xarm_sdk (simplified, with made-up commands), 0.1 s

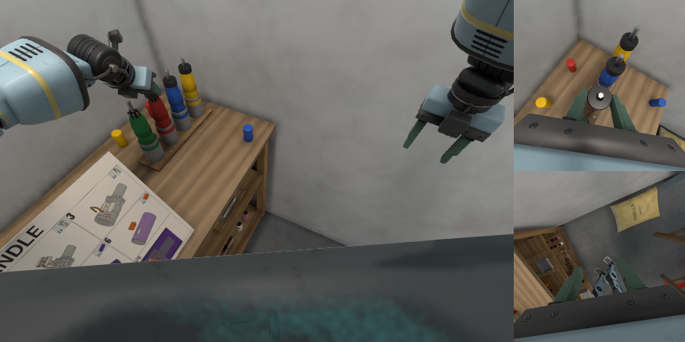R 415 -382 272, 0 0 -100, -62 -78 0, 62. L 724 255 226, 60 -12 -79, -20 -98 -1, 40. Base. Head -4 54. Camera 106 -5 658, 59 -4 -81, -7 -100 0
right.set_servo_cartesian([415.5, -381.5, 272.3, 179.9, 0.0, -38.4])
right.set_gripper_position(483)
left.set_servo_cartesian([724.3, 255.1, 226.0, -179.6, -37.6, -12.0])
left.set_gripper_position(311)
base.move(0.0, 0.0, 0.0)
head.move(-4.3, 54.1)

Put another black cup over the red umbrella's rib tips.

right.set_servo_cartesian([415.6, -381.6, 272.3, 179.9, 0.0, -38.4])
left.set_servo_cartesian([724.3, 255.1, 215.0, -179.6, -37.7, -12.0])
left.set_gripper_position(7)
